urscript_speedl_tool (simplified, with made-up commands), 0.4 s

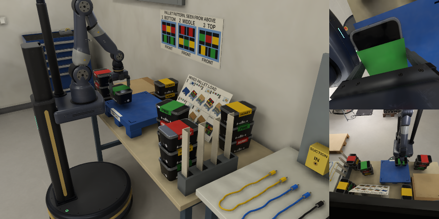R -297 638 1618, 0 100 0, 83 0 56, 109. Base. Camera 841, -1 44 90, 100 2 0

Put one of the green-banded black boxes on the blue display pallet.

speedl(in_tool([0.000, 0.000, 0.059, -0.02, 0.01, 0.02]), a=5)
rq_move(42)
set_base([0.000, 0.000, 0.000])
